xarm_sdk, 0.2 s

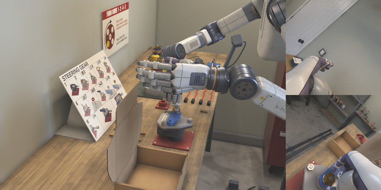R 408 66 148, 0 0 -100, -25 97 0, 22, tips 15 21 125, 15 72 125, 7 43 74, -10 41 64, -21 38 59. L 400 467 458, 91 -40 3, -40 -91 -9, 96, tips 15 12 123, 21 -106 124, 4 -106 125, -13 -107 122, -28 -104 102. Base. Camera 199 1282 725, 25 -88 -39, -96 -29 2
right.set_servo_cartesian([408.4, 66.0, 148.4, -179.8, 0.0, -165.5])
right.set_gripper_position(192)
right.move_thumb(14.7, 21.1, 124.6)
right.move_index(15.2, 72.2, 125.4)
right.move_middle(6.6, 43.3, 73.9)
right.move_ring(-9.8, 41.1, 63.8)
right.move_little(-21.0, 38.4, 58.6)
left.set_servo_cartesian([399.9, 467.2, 457.6, -72.0, -84.6, -131.7])
left.set_gripper_position(850)
left.move_thumb(15.0, 12.0, 123.1)
left.move_index(21.1, -105.6, 124.2)
left.move_middle(4.0, -106.2, 125.3)
left.move_ring(-12.6, -106.9, 121.5)
left.move_little(-28.2, -104.4, 102.2)
base.move(0.0, 0.0, 0.0)

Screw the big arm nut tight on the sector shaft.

right.set_servo_cartesian([407.2, 65.7, 148.7, -180.0, -0.3, -163.9])
right.set_gripper_position(190)
right.move_thumb(14.8, 21.2, 124.6)
right.move_index(15.5, 71.9, 125.5)
right.move_middle(6.6, 43.3, 74.1)
right.move_ring(-9.8, 41.2, 64.6)
right.move_little(-21.2, 38.7, 59.6)
left.set_servo_cartesian([399.6, 466.6, 457.9, -72.1, -84.6, -131.6])
